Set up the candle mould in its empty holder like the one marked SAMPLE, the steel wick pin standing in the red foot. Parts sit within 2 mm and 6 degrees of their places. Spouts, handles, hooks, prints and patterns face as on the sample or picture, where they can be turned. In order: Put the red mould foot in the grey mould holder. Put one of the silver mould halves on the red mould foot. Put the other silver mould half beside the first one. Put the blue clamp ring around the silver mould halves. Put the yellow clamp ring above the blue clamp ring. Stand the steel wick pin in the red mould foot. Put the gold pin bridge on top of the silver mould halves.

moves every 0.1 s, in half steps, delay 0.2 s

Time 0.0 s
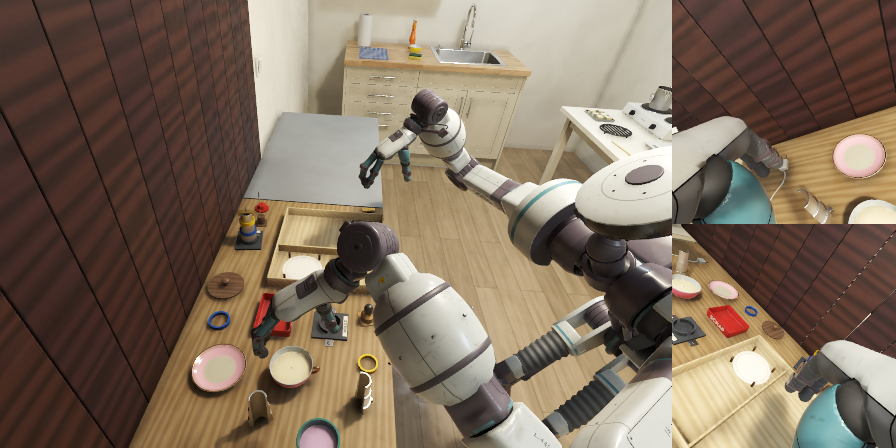C538 R549659514501600500405501470119t521486652i530630654m506630655e634683576 L490659364500600500595500530119t522514652i530370654m506370654e587648293

hold
R500496500 L500496500e498506504
R500484500e492496497 L502484500e493516513
R502470500e485488493 L502468500e492516521
R502458500e485476493 L500456502e492504525
R500448500e486462495 L500444502e492490527
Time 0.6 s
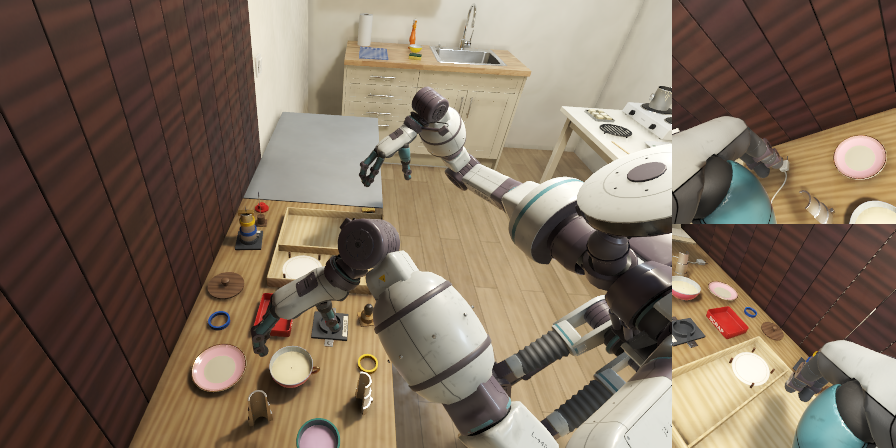C538 R549656514501600500405501470119t521486652i530630654m506630655e632682575 L490655364500600500595500530119t522514652i530370654m506370654e586650295

R500440502500500500500e484454497 L502438500e492484529
R500442500e488456499 L500444500e494480525
R500452500e492460499 L500454500e498478520
R500456500e494462499 L500456500498500502500e498476518
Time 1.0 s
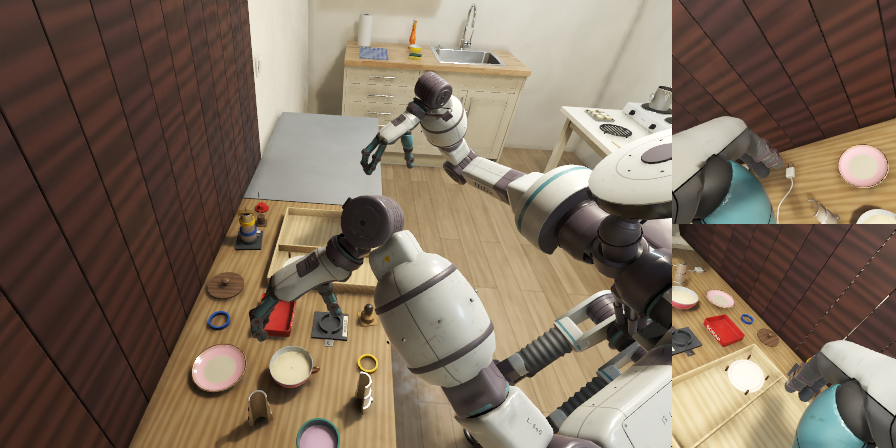C538 R549644514501600500405501470119t521486652i530630654m506630655e629673574 L490643364500600501595500530119t522514652i530370654m506370654e584646301

R500456500e494462499 L500456500e499476516
R500456500e494464499 L500456500500500500500e499474516
R500458500e496466496 L500460500e498476518
R500458500e496464496 L498458500e500476520
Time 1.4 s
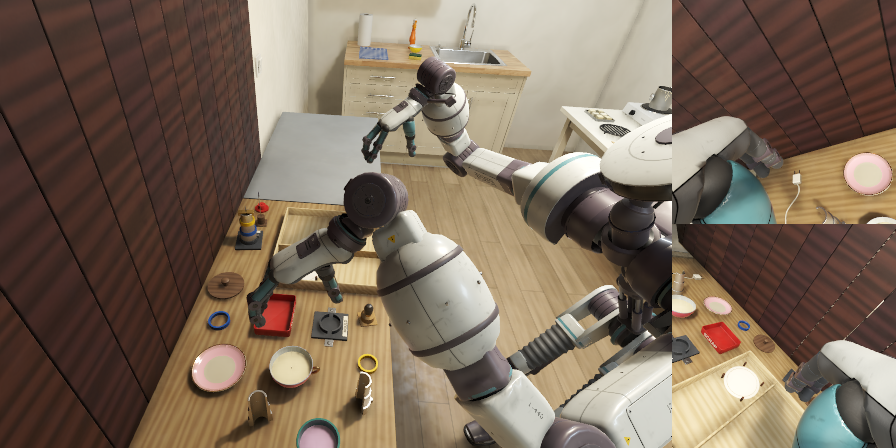C538 R549634514501600500405501470119t521486652i530630654m506630655e628664574 L490634364500600500595500530119t522514652i530370654m506370654e584641305

R500456500e496462496 L498458500e498476522
R500460500e496464496 L500462500e500482524
R498472500e497474494 L500476500e502490524
R498488500e496490494 L498492500e500506524
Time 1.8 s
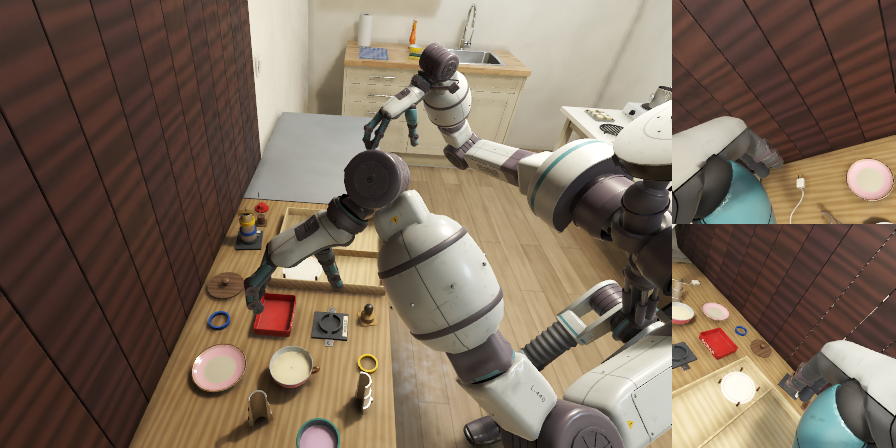C538 R549625514501600500405501470119t521486652i530630654m506630655e626657573 L490625364500600500595500530119t522514652i530370654m506370654e584637309

Re496500496 L498504500500500498500e498514518
hold
hold
hold
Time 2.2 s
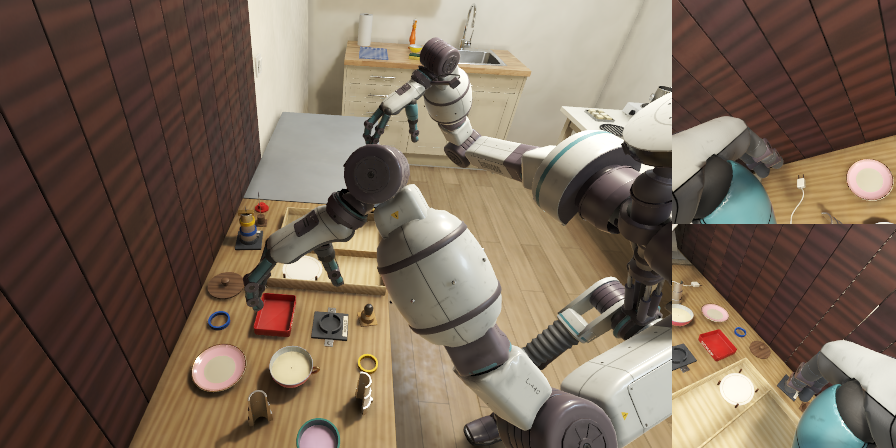C538 R549624514501600500405501470119t521486652i530630654m506630655e626656572 L489625364501600501595499530119t522514652i530370654m506370654e584639313

hold
hold
Ri501500500m501500500
Ri503500500m502500500
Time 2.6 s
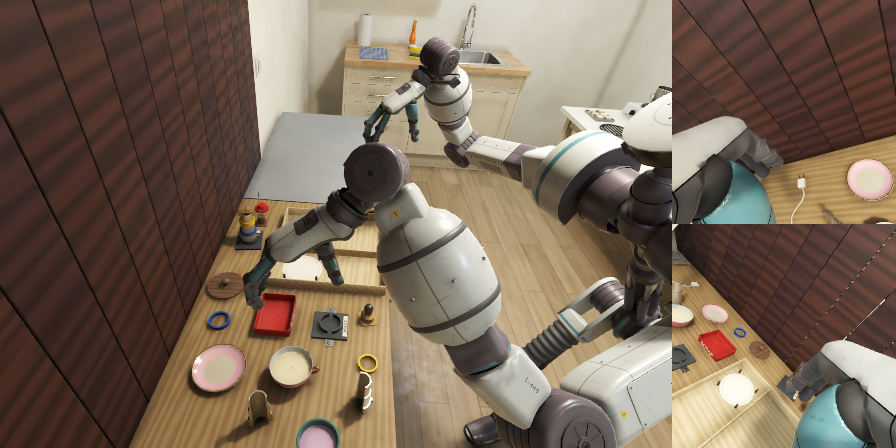C538 R549624514501600500405501470119t521486652i530630654m506630655e626656572 L490624364501600500595499530119t522514652i530370654m506370654e584638313

Rm503500500
Ri503501500
hold
hold
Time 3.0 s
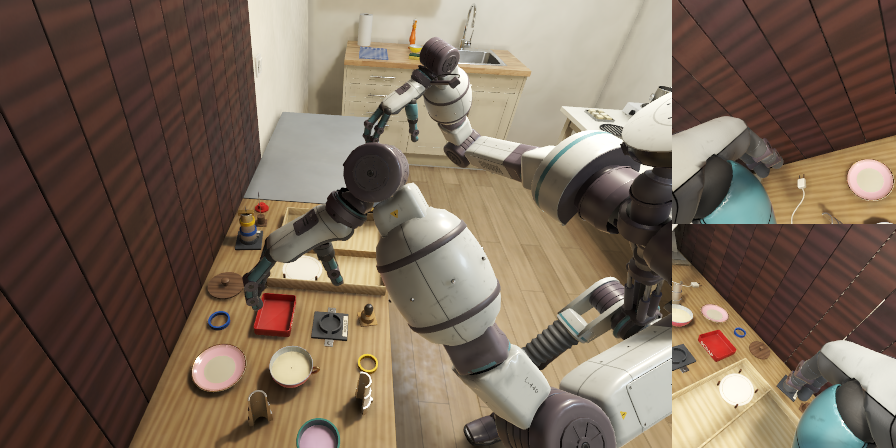C538 R549624514501600500405501470119t521486652i533630654m509630655e626656572 L490624364501600500595499530119t522514652i530370654m506370654e584638313

hold
R496502500i500497501
R481512508500504500500t500503501i500494501m500496500e510496505
R463526515500510502500t500507501i500491501m500493500e521492508
R442538525500512502500t500510501i500490500m500490500e519496506
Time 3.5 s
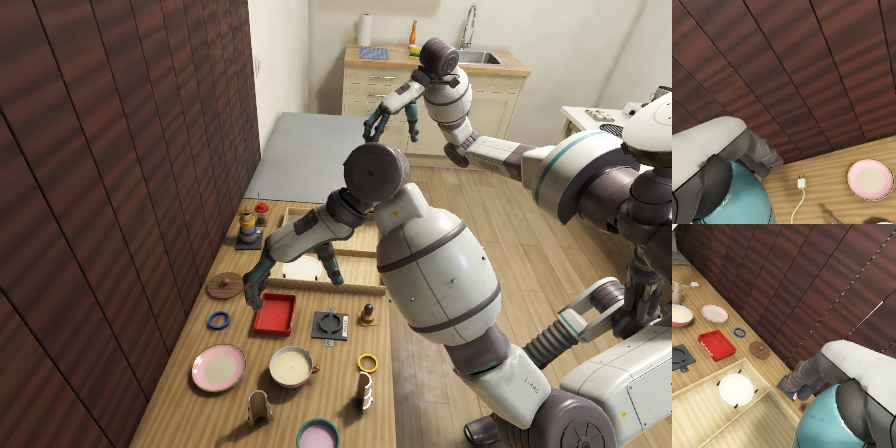C538 R548625515501600500404501471119t521487652i534627654m509630654e627655573 L490624364501600500595499530119t522514652i530370654m506370654e584638313

R426548530500512502500t500511501i500490500m500489500e512502503
R417556533500512500500t500510500i500490500m500489500
R413560536500510502500t500511500i500489500m500489500
R413558536500510502500t500511500i500489500m500489500
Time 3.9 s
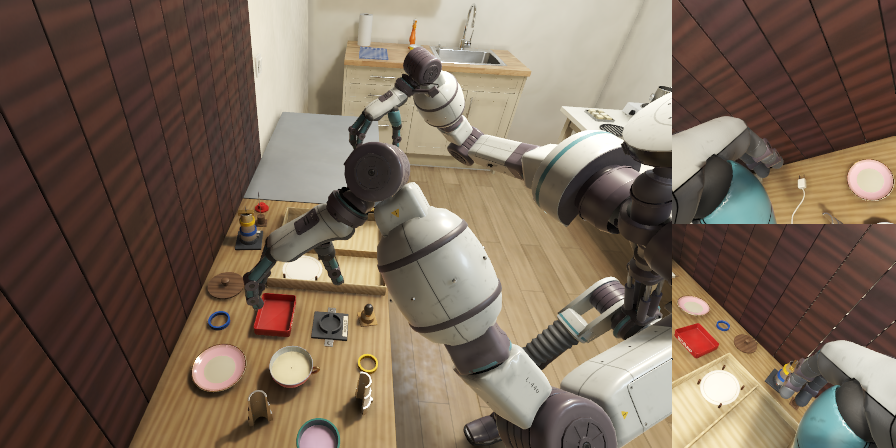C538 R534635520501600500402501479095t522499654i534614655m509616654e629654574 L490624364501600500595499530119t522514652i530370654m506370654e584638313

R413558536500510502500t500511500i500489500m500489500
R413558536500512502500t500511500i500489500m500489500
R413560538500512504500t500510500i500489500m500489500
R413558536502510504500t500509500i500489500m500489500
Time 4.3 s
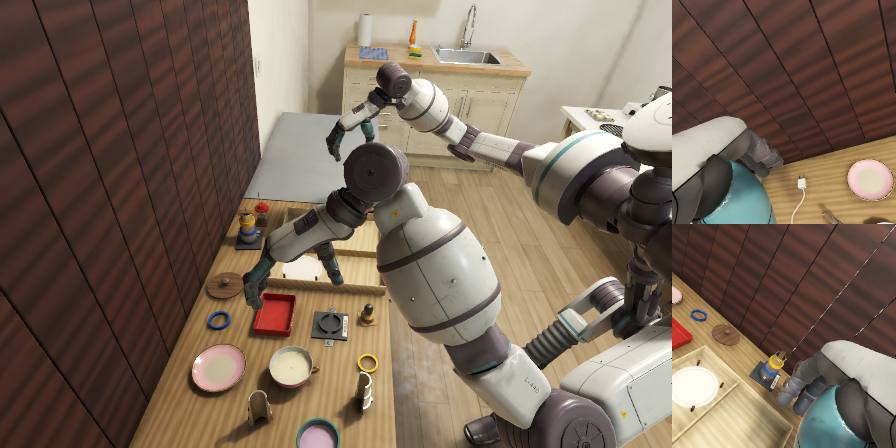C538 R515647528502600500401502487068t522513653i534600655m509603655e628651574 L490624364501600500595499530119t522514652i530370654m506370654e584638313

R413558536502510504500t500509500i500495500m500490500
R413558536500510504500t500508500i500496500m500495500
R413560536500510504500t500503500m500497500
R413560536500510502500t500503500
